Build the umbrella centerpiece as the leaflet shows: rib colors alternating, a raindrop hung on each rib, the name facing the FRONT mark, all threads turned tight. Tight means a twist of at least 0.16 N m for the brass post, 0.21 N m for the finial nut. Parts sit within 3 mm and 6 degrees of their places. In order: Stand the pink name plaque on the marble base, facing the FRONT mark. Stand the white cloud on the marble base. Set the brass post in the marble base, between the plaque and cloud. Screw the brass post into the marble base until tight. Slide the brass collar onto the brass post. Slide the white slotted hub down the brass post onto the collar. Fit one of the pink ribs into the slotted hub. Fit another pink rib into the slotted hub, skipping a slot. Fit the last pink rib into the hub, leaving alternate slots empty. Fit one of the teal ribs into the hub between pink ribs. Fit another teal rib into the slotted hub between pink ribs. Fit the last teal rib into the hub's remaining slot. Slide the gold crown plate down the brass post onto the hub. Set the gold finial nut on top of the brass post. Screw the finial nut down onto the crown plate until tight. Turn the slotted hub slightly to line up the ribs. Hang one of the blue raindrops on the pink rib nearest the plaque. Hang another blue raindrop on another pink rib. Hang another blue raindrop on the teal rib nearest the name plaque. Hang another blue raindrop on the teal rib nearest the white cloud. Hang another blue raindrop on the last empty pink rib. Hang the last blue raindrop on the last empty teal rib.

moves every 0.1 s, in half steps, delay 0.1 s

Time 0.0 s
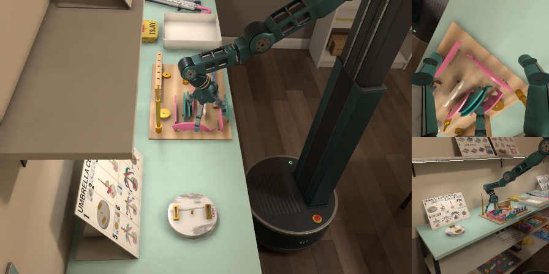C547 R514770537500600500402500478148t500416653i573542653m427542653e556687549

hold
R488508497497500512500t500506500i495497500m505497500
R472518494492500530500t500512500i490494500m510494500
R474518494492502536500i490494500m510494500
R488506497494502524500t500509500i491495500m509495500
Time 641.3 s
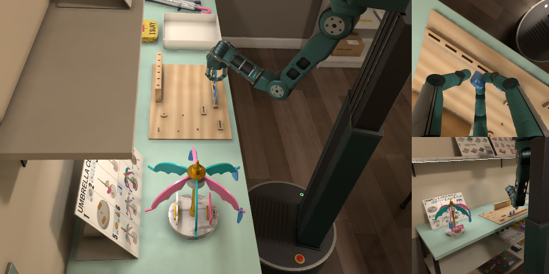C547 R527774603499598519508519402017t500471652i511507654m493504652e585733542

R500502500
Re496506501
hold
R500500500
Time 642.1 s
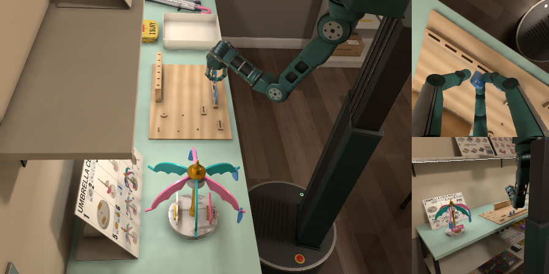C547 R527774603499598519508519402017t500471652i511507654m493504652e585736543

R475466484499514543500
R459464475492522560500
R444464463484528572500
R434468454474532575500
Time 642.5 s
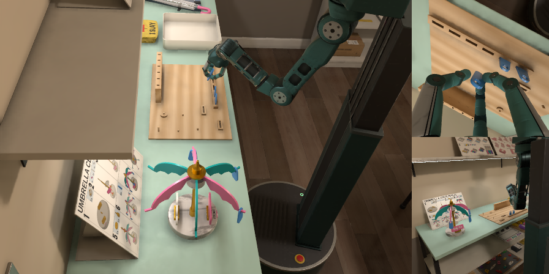C547 R520767599469593518490516402017t500471652i511507654m493504652e589738540

R427472446464534577500
R425476440456534573500
R424480432449532570500
R425482427443532565500
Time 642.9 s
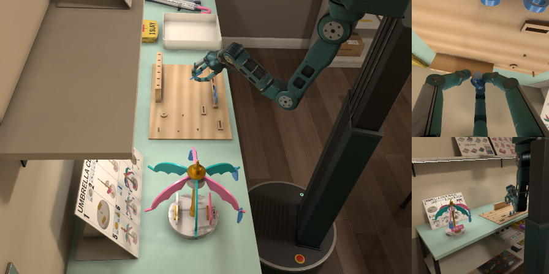C547 R504761587428569509468479408017t500471652i511507654m493504652e594740537

R426484420438532559500
R427486416432532554500
R429486409428532547500
R434486405424532543500
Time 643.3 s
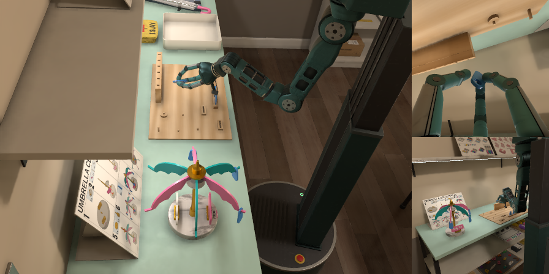C547 R488757571407537504469429436017t500471652i511507654m493504652e595740534

R436486400421530535500
R439486397419530529500
R443486391417528524500
R448486387415528518500
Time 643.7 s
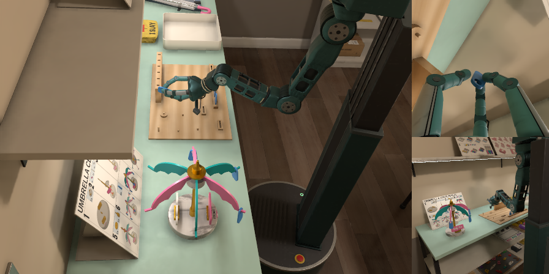C547 R475753550402518511481402491017t500471652i511507654m493504652e593740531

R452486385412528511500
R455486382412526504500
R461486380411526496500
R467486380411526490500
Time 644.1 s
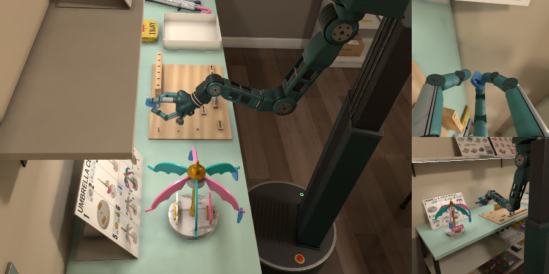C547 R466751527404521520492415551017t500471652i511507654m493504652e586738527

R473486380414524485500
R477486379415524478500
R482488381417524471500
R487490381419524464500
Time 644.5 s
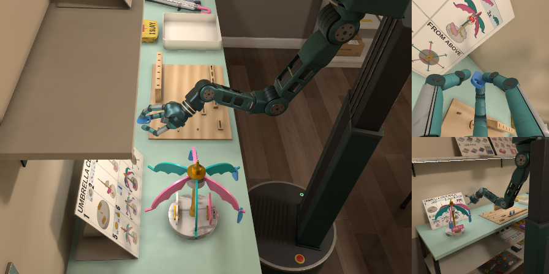C547 R461749502412545517498460592017t500471652i511507654m493504652e576734521

R494494383423522458500
R498494384425522453500
R501500387431522444500
R503506392439522437500
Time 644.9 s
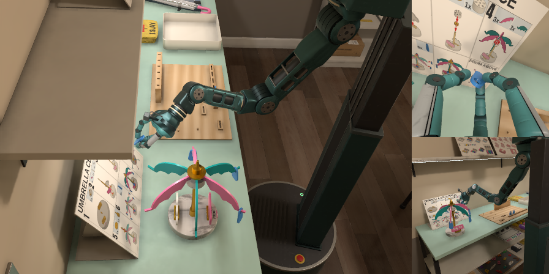C547 R460748477432574498511512599017t500471652i511507654m493504652e564726514

R506516406451520435500
R509522424464518436500
R514524450482512451500
R516520473494506470500
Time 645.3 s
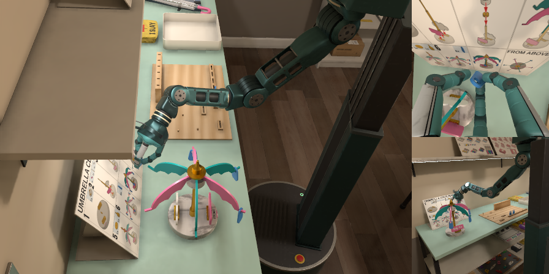C547 R463753459469593479535532588017t500471652i511507654m493504652e551713507

R512514491500500487500
hold
hold
hold
